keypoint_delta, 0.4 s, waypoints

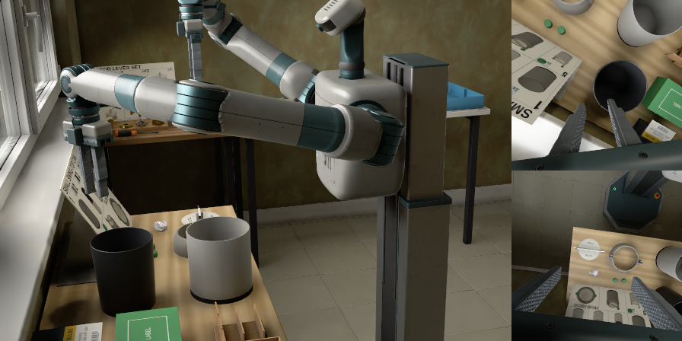R -186 340 1929, 0 100 0, 17 0 -99, 128. L -397 521 1485, 3 100 -2, 75 -4 -65, 40. Base. Camera 804, -1 31 95, 100 4 0

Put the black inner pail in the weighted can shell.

R500500500500500500500500500 L498610499504499505497499495 B500500500
